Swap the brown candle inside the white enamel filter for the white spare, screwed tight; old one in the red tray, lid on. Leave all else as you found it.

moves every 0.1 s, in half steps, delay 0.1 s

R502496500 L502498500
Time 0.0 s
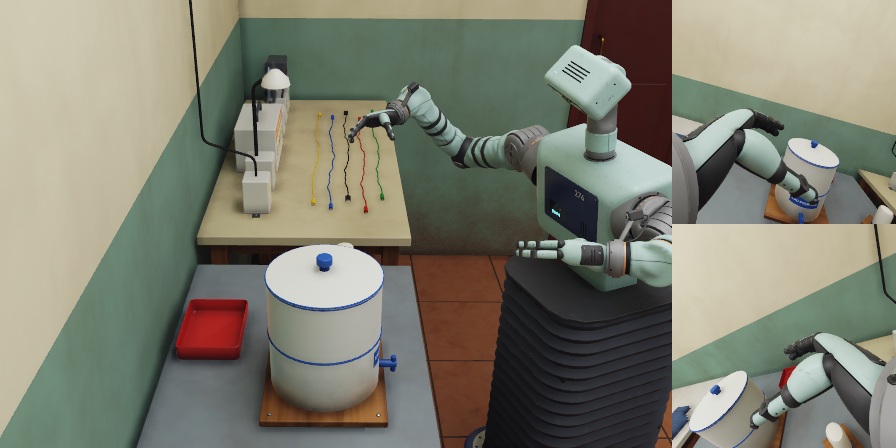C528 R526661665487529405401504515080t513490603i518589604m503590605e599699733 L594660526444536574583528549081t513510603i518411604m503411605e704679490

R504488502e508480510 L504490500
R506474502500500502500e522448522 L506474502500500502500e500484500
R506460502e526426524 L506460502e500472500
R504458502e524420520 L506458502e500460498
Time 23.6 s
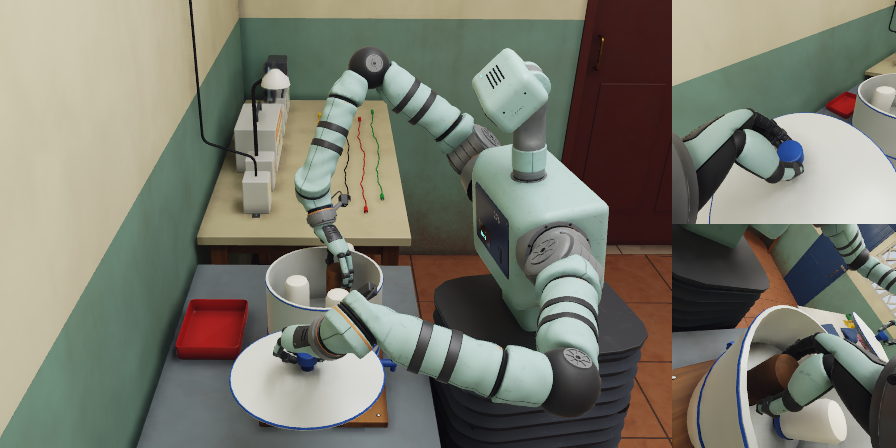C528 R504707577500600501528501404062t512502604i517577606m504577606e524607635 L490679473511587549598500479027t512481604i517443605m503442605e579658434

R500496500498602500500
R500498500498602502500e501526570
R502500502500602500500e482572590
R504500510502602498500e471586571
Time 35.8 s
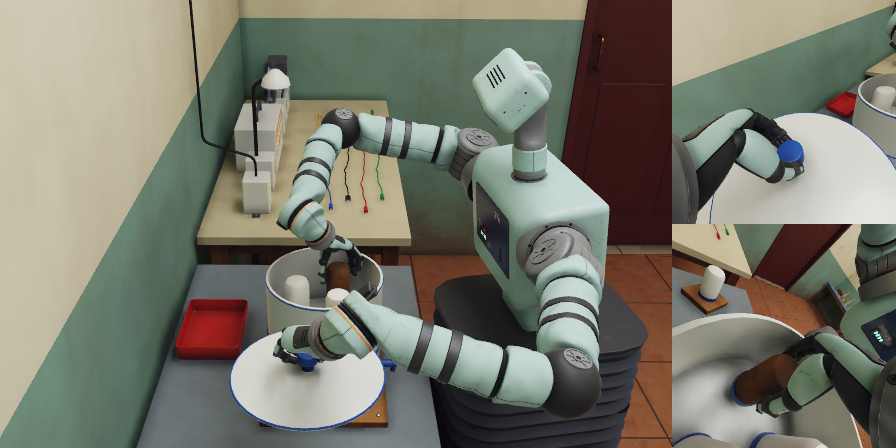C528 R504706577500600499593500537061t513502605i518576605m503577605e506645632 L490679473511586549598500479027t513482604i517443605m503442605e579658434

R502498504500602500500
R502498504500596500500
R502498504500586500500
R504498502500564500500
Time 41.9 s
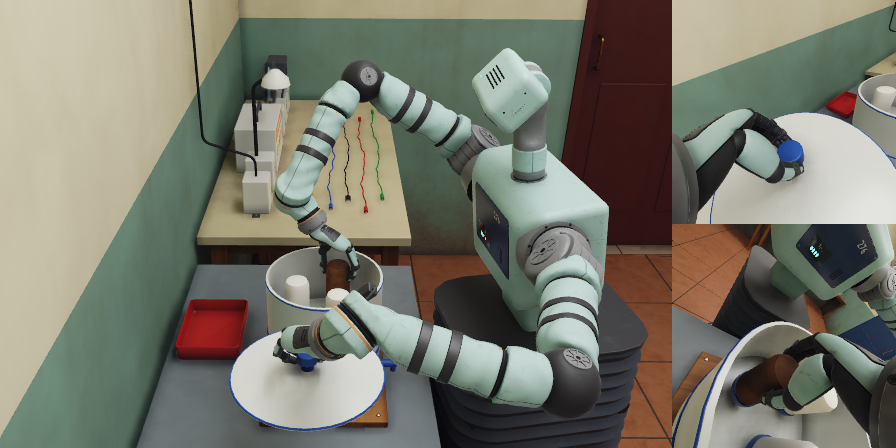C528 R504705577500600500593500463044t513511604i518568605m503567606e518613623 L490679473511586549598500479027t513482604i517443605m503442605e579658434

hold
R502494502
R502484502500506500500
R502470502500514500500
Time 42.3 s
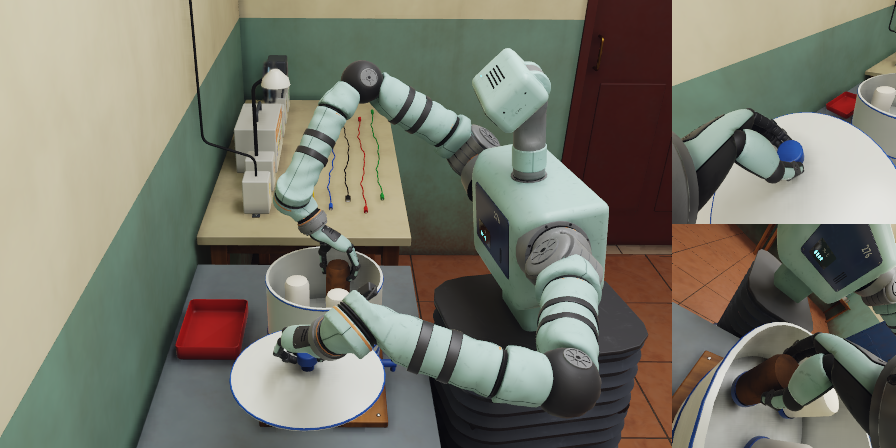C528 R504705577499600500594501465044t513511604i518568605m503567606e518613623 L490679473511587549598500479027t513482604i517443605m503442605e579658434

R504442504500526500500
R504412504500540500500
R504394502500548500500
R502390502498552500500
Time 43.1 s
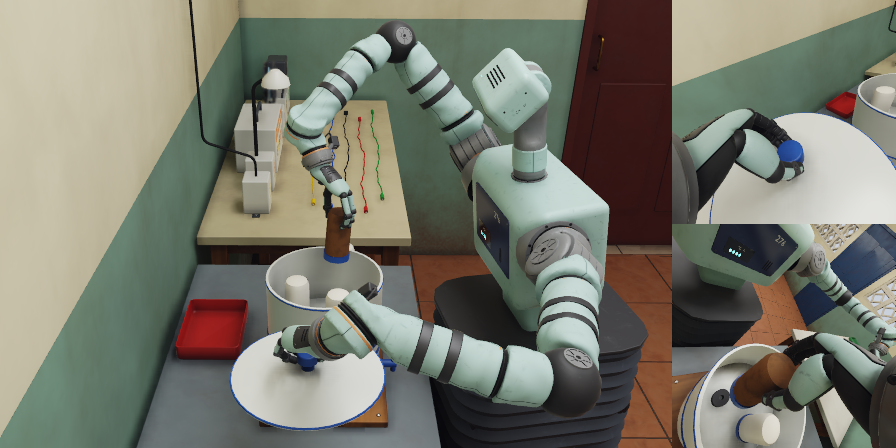C528 R503669577499600499557500418043t511511604i519568605m503565605e537594638 L490679473511586549598500479027t513482604i517443605m503442605e579658434

R419454531486562500500
R405478536482556500500
R401492536482554502500
R401496536482552502500
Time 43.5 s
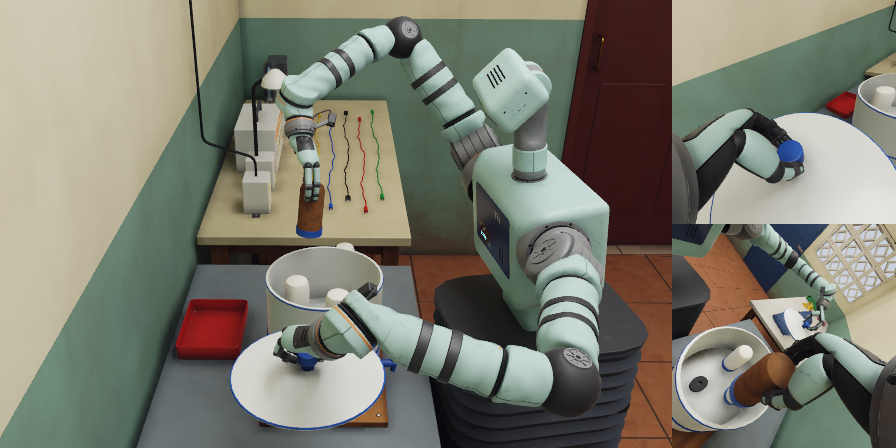C528 R486659583497599490514491401043t512511605i519568605m503565605e540596647 L490679473511587549598500479027t513482604i517443605m503442605e578658434

R401498536480552500500t504528493i498481496m500493498
R403504538480554498500
R403516538478556494500
R407530538476560492500
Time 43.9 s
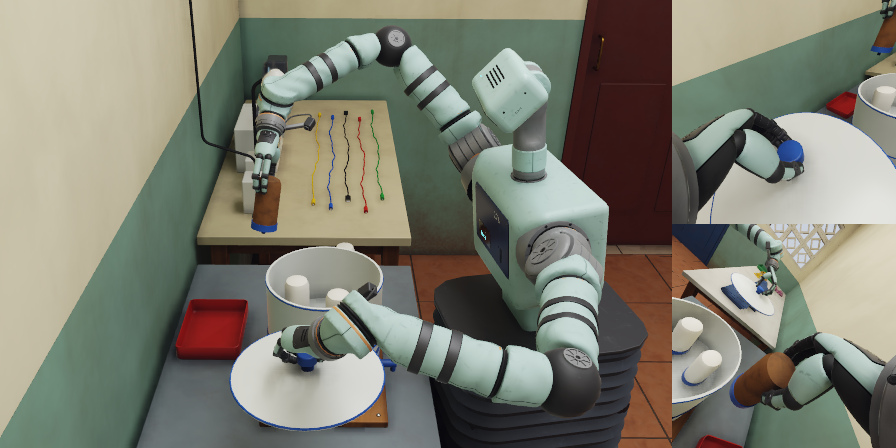C528 R463659590492597478474477406043t513511605i518568605m503565605e535602651 L490679473511587549598500479027t513482604i517443605m503442605e579658434

R415548533474562490500
R425564531472562488500
R440578527472560486500
R456592523472558484500
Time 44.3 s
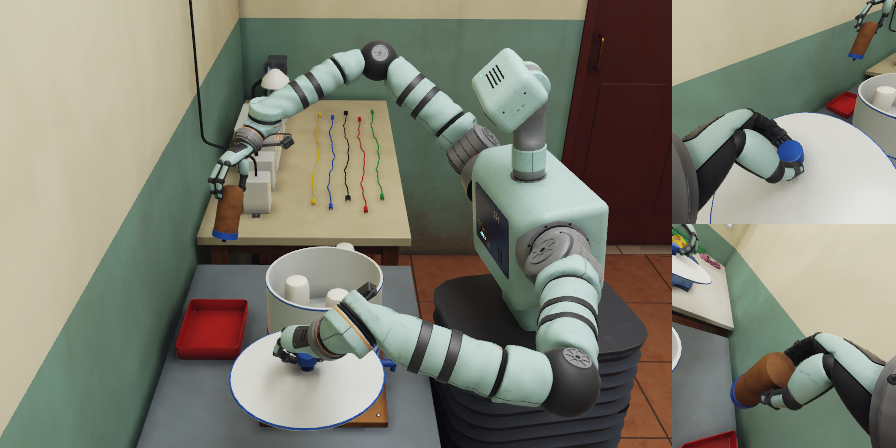C528 R443669596487592464433465434043t514511605i517568605m503565605e527611653 L490679473511587549598500479027t513482604i517443605m503442605e579658434

R468600521472554482500
R478606516474548482500
R484606514476544480500
R488606514474544478500
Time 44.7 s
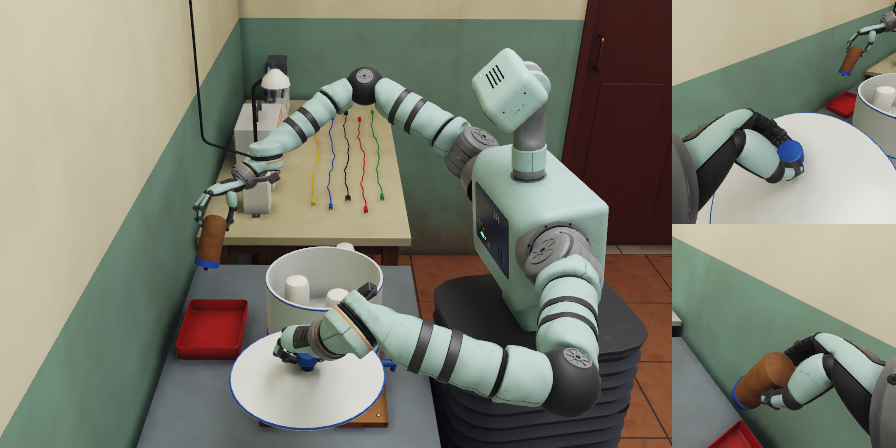C528 R434694600481585450408467479043t514511605i517568605m502565605e520637664 L490679473511587549598500479027t513482604i517443605m503442605e579658434

R488606514474544478500
R486606516472542478500
R488604512472540478500
R490600510474538476500
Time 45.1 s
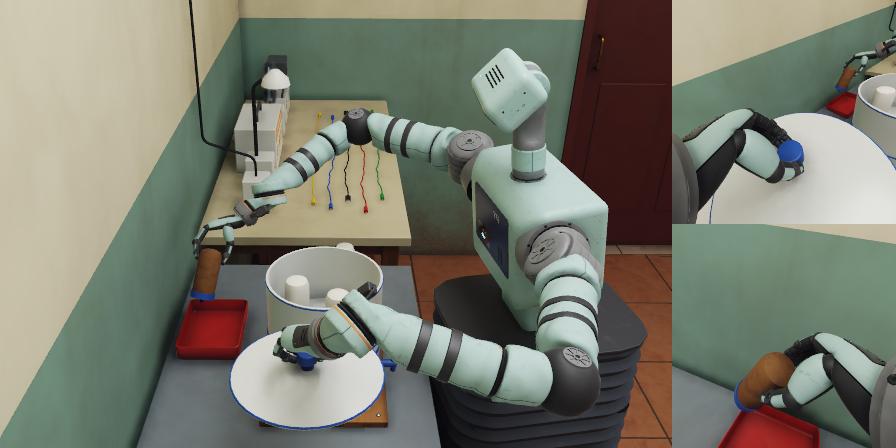C528 R430717603478577440403484516043t514511605i517568605m502565605e519664667 L490679473511587549598500479027t513482604i517443605m503442605e579658434

R492580508478528480500t501528493
R496554504486518488500
R500528502492510494500
hold
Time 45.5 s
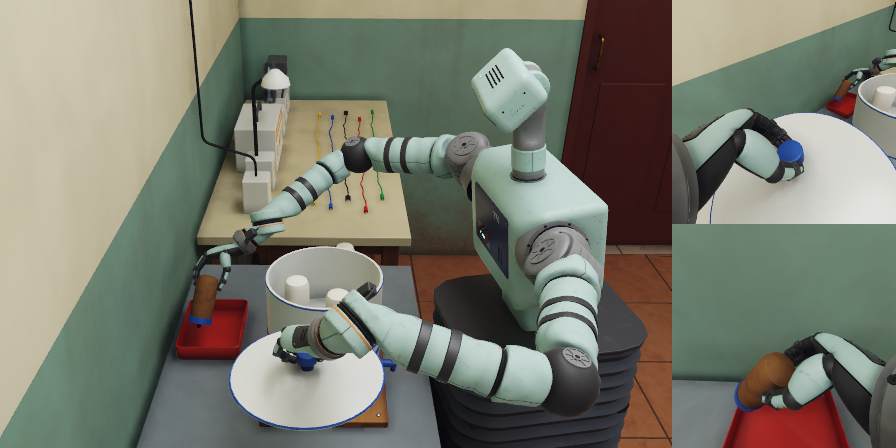C528 R428733605475571434406500535043t512511604i517568605m502565605e518674663 L490679473511587549598500479027t513482604i517443605m503442605e579658434

hold
hold
R504496500
R504496500
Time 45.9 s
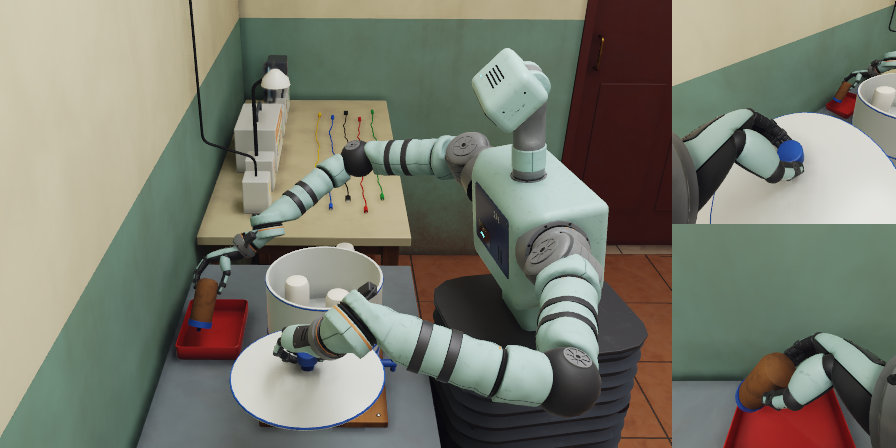C528 R428733605475571434407500536043t512511604i517568605m502565605e518674663 L490679473511587549598500479027t513482604i517443605m503442605e579658434

R504496498
hold
hold
R502510498
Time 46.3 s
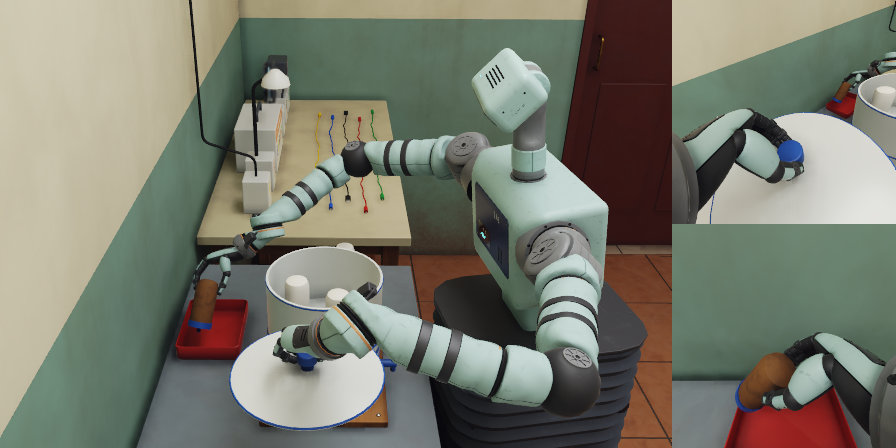C528 R428733604475571434407500536043t512511604i517568605m502565605e518675663 L490679473511587549598500479027t513482604i517443605m503442605e579658434

R500528496
R500540496
R500544498
R504542506500502502500t504528493
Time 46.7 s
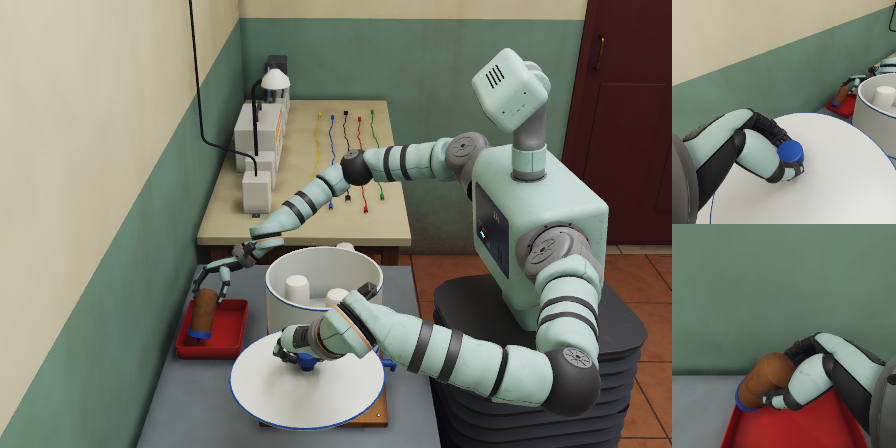C528 R427742603475571434406501535043t512511604i517569605m502565605e518681659 L490679473511587549598500479027t513482604i517443605m503442605e579658434

R508536514498502502500
R514530528496500502500
R517526538496500502500e522532512
R519530540496500502500e522536510
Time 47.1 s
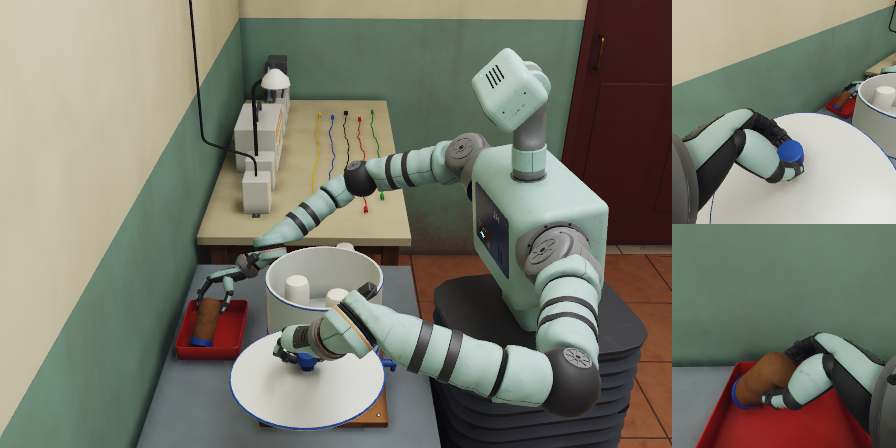C528 R429750609474569433407500536043t513512604i517569605m502565605e522688660 L490679473511587549598500479027t513482604i517443605m503442605e579658434

R517536536496500502500e518532504
R513538530496500502500e512528494
R510538522e508526488
R510536516498500500500
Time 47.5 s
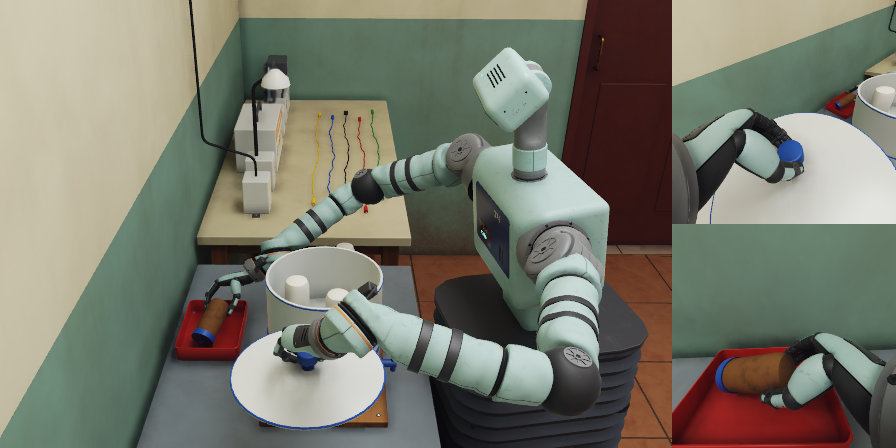C528 R431758615473567431407500536043t514512604i517569605m502566606e526694661 L490679473511587549598500479027t513482604i517443605m503442605e579658434

R508532514498500500500
R506522508498500502500t500527494i500479497
R504512504
R504504502
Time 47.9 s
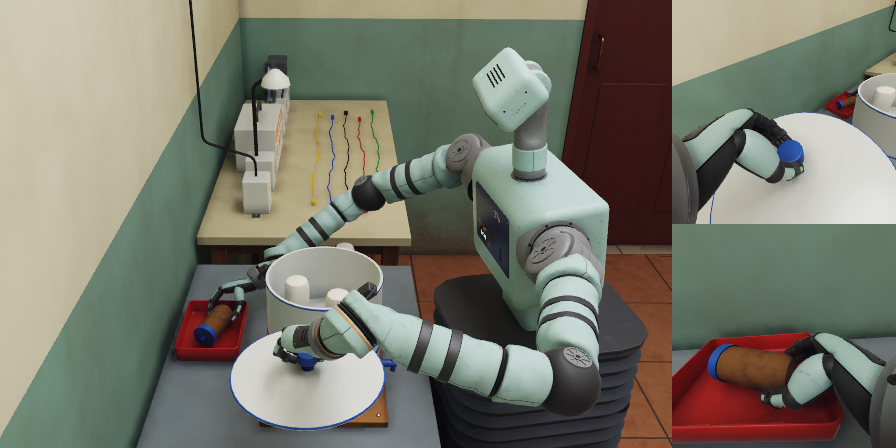C528 R432763617473565429407500536043t515512604i518569605m502566606e526697659 L490679473511587549598500479027t513482604i517443605m503442605e579658434

hold
hold
R504500500t499521496i499485498m501493498
Rt500507500i500495500m500498500
Rt500499500i500501500m500501500
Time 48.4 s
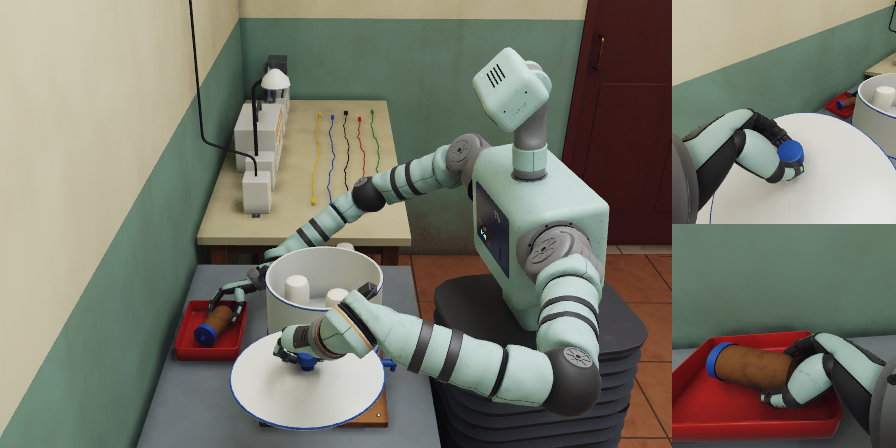C528 R432764618472565429407500536043t514511605i518569605m503566606e526697658 L490679473511587549598500479027t513482604i517443605m503442605e579658434

R502496498t500499500i500501500m500501500
Rt500499500i500502500m500502500
R504494500t500498500i500502500m500503500
R506482504500502496500t500494499i500505500m500506499
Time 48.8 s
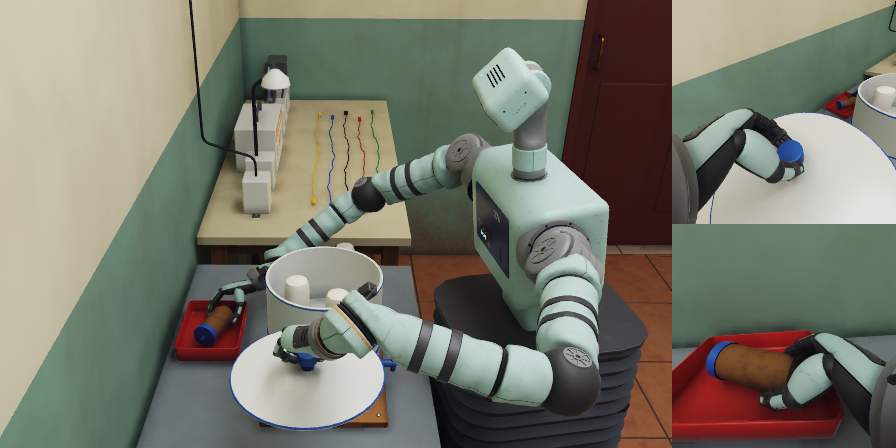C528 R432764617473565429407500536049t514509605i519572605m503569606e526697658 L490679473511587549598500479027t513482604i517443605m503442605e579658434

R506466510500508492500t499490499i500510500m500510499
R510442516500514484500t499491500i499509500m500509499
R514422522500520476500t499494500i499504500e501438552
R525412530499530468500t499498500i499499500m501503500e497418552
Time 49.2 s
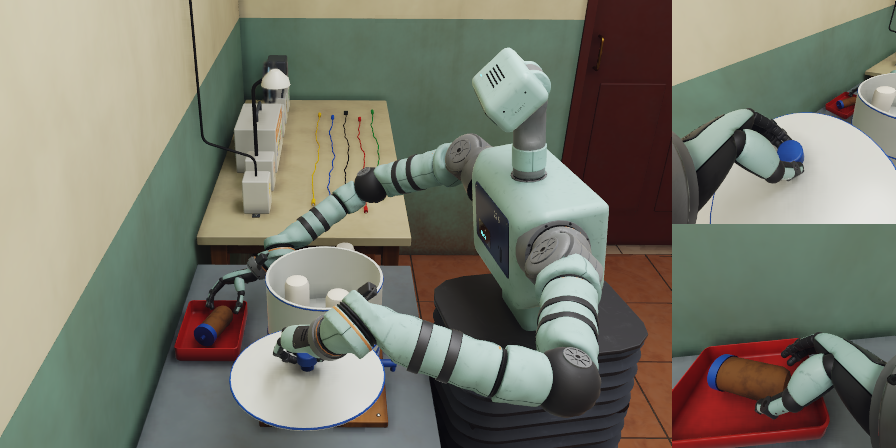C528 R434753621473568432412511545068t513499604i518581605m503578605e527689667 L490679473511587549598500479027t513482604i517443605m503442605e579658434

R539410535499540458500m501501500
R559420537499552446500
R573434541499562440500
R581448541499568438500
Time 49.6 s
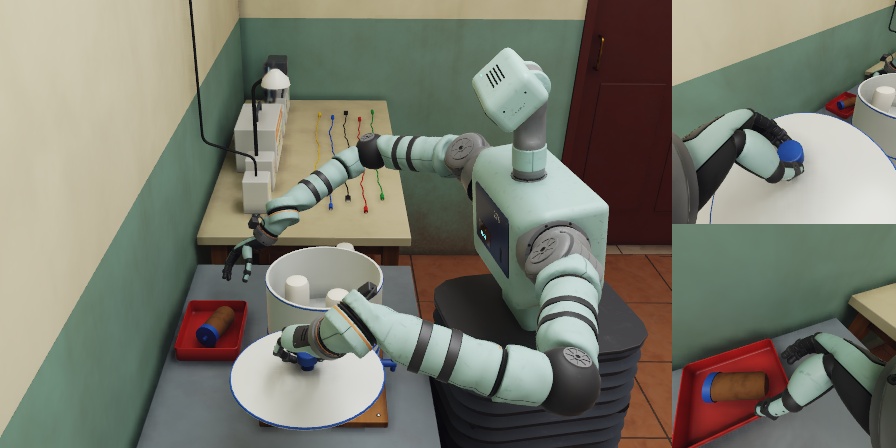C528 R443738628475576440438535570067t513499604i517579605m504579605e528675675 L490679473511587549598500479027t513482604i517443605m503442605e579658434

R585458541499574438500
R585462541501576442500
R585464541503578444500
R585464541503580446500
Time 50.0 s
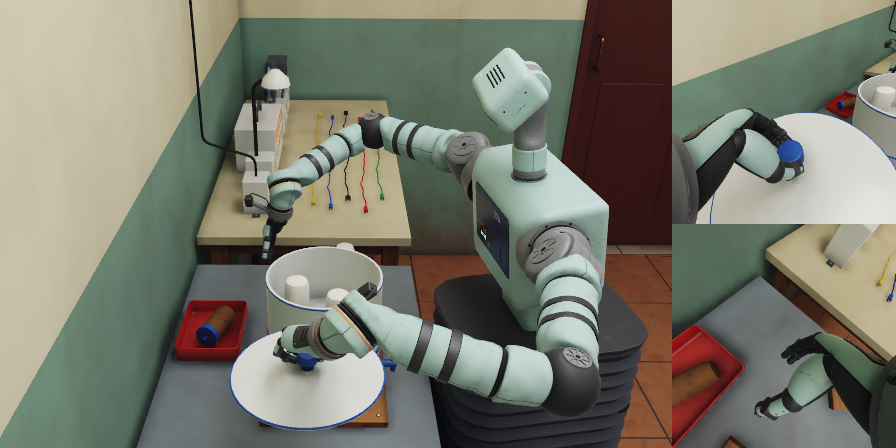C528 R461730637480586452504549587067t513499604i517579605m504579605e529662678 L490679473511586549598500479027t513482604i517443605m503442605e579658434

R585464539503582450500
R585464539505584454500
R585466541507586456500
R581472539507588460500
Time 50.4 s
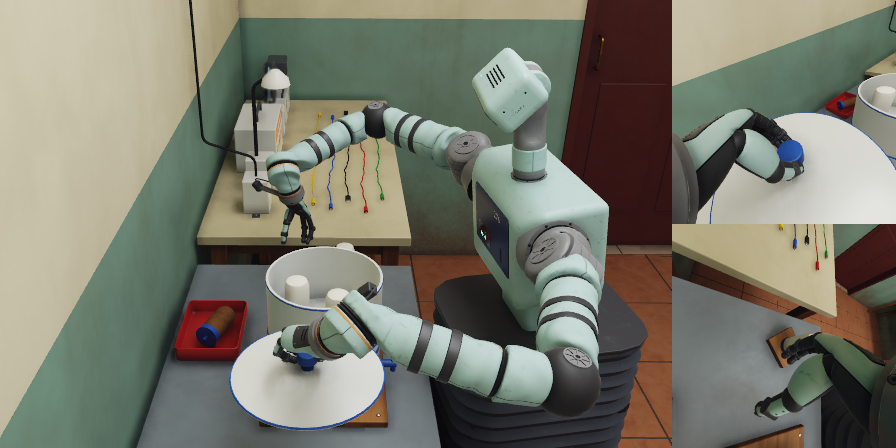C528 R482721647487594467575531558067t513499604i517579605m504579605e532654681 L490679473511586549598500479027t513482604i517443605m503442605e579658434

R577480537509590464500
R571490535509590468500
R565502531512590472500
R558512527512592474500
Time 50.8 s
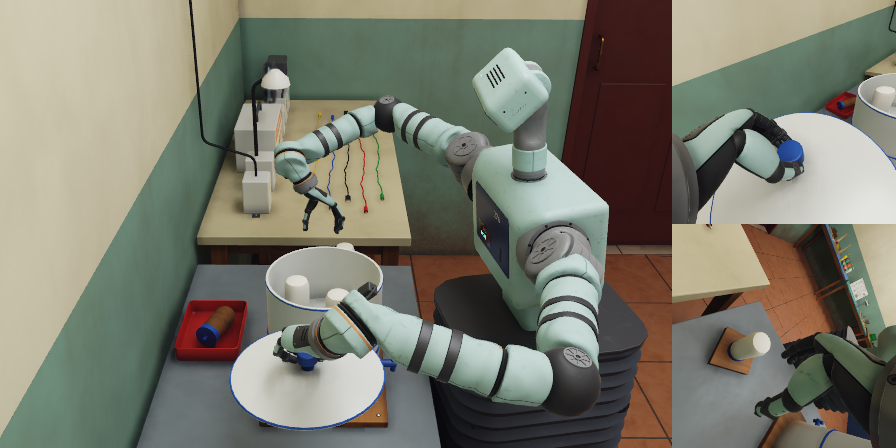C528 R496719654491598480599510505067t513499604i517579605m504579605e539654686 L490679473511586549598500479027t513482604i517443605m503442605e579658434

R554520525514592478500
R548528523514588482500
R542532519514582488500
R530526513512562492500
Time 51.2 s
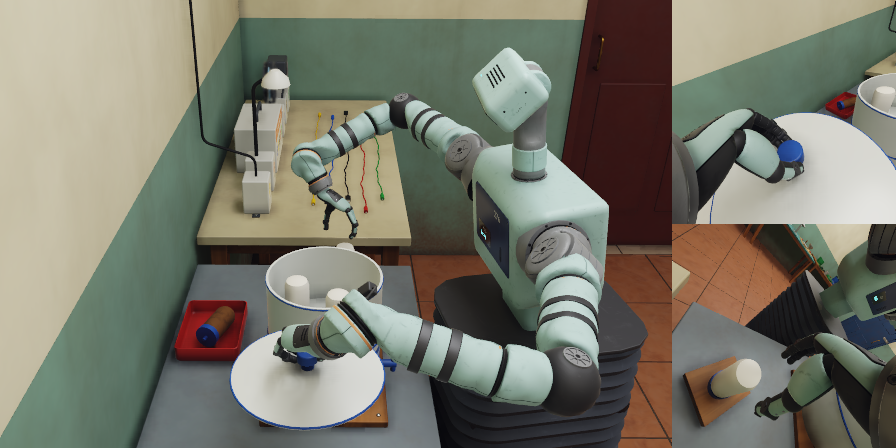C528 R508726660498600496576499435067t513499604i517579605m504579605e552653693 L490679474511587549598500479027t513482604i517443605m503442605e578658434

R518514508508540496500
R510506504504520498500
hold
hold
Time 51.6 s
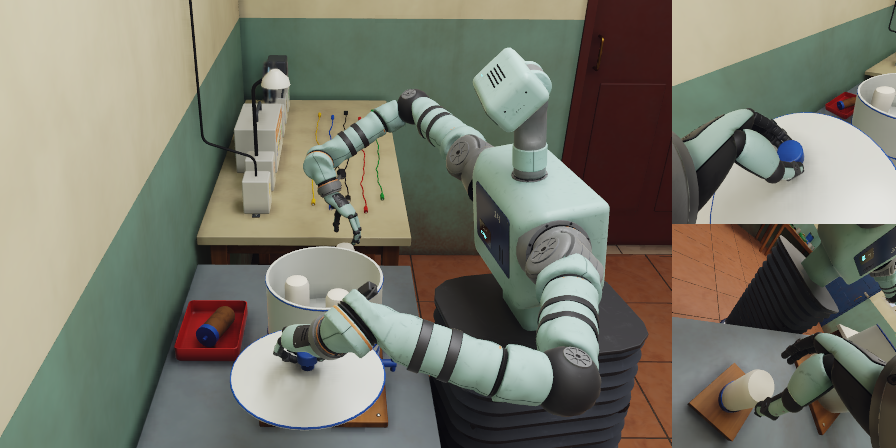C528 R510729661500600500563500422067t513499604i517579605m504579605e555651694 L490679474511587549598500479027t513482604i517443605m503442605e578658434

hold
R502508502t500504500i500497500m500497500
R500522504t500506500i500495500m500495500
R498534504t500506500i500495500
R498542504500500502500t500506500i500495500m500495500
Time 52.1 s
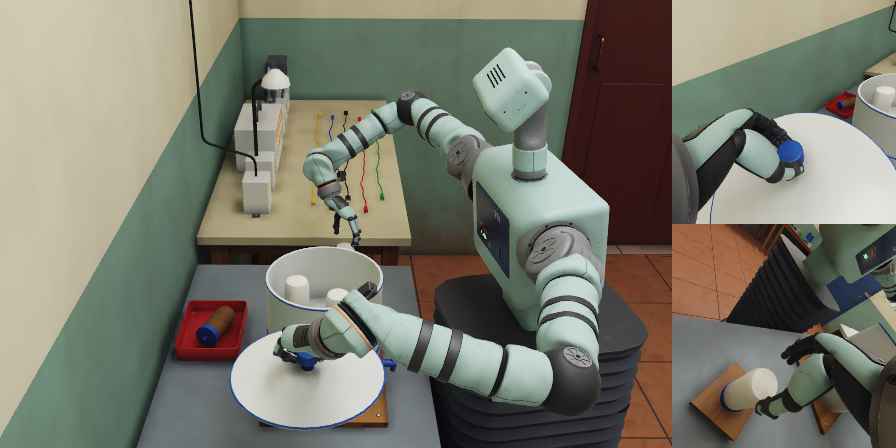C528 R510731662500600500563500422062t513502604i517577605m504577605e554653694 L490679474511587549598500479027t513482604i517443605m503442605e578658434

R500540502t500506500i500495500m500495500
R502534500t500506500i500495500m500495500
R502526500t500505500i500495500m500495500
R502518500t500505500i501500500m500495500
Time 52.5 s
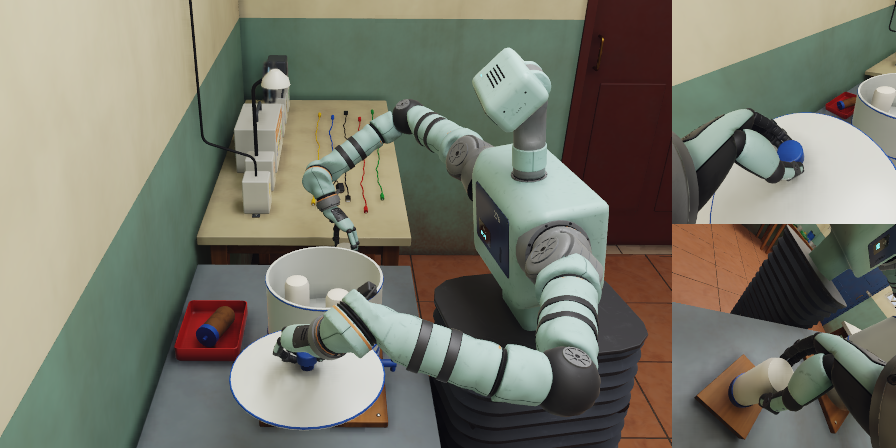C528 R510741662500600500563500422049t513509604i517571605m504571605e552659694 L490679474511587549598500479027t513482604i517443605m503442605e578658434

Rt499500500i500499500m499500500
R504502502t500510500i500493500m500498500
Rt501521497i499486499m500494499
Rt503529494i499481497m500491498
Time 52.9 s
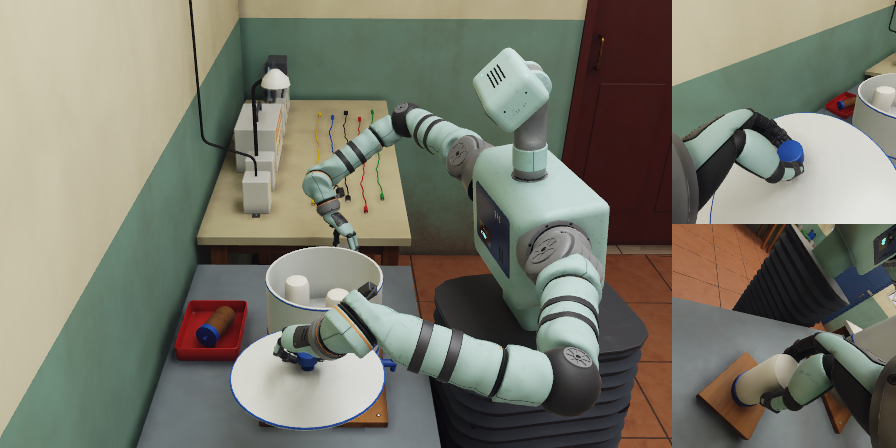C528 R510743662500600500563500422047t512510604i518570605m503570605e552660694 L490679473511587549598500479027t513482604i517443605m503442605e578658434

hold
R502496500t503528493i500481497m501490498
R502484500m501490498
R502466500
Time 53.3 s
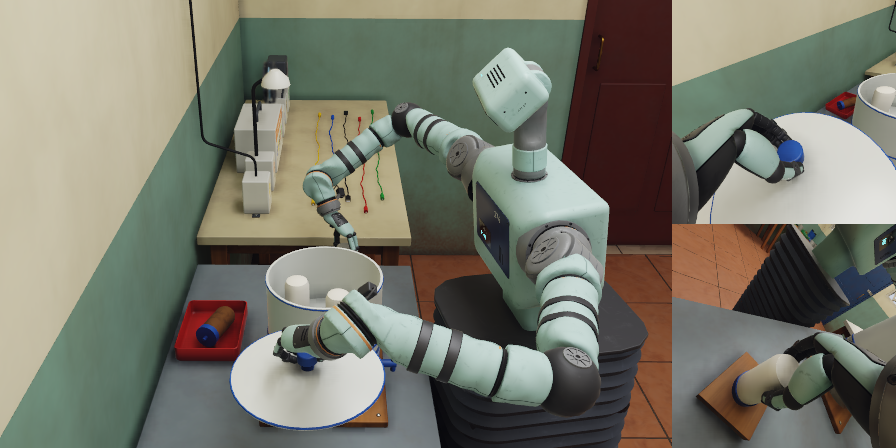C528 R510743662500600500563500422044t512512604i517569605m503569605e552660694 L490679473511587549598500479027t513482604i517443605m503442605e578658434

R502442498500498500500
R502426494500494500500
R500414484500486500500
R500410472500478500500
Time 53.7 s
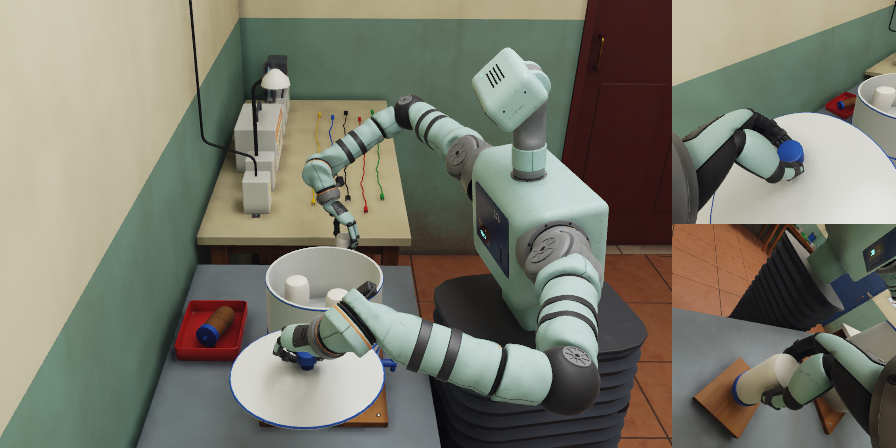C528 R509730661500600500565500424044t513512605i518569605m504569605e554652694 L490678474511587549598500479027t513482604i517443605m503442605e578658434

R497410460500468500500
R495412450500458498500
R493412442500454498500
R493414438498452500500
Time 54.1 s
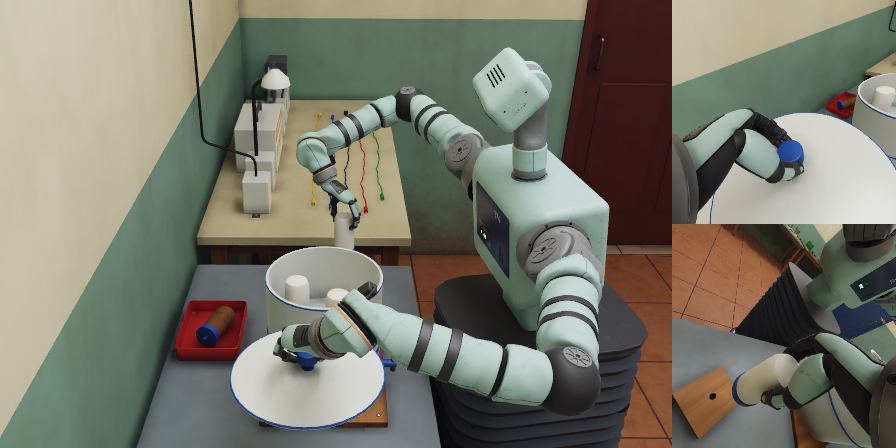C528 R508713653500600500581500441044t513512605i518569605m504569605e551649693 L490679474511587549598500479027t513482604i517443605m503442605e578658434

R495414438498450500500
R497412438500450500500e441484461 Le498502500
R497412438500450500500e439474455
R495412438500450498500e439466447
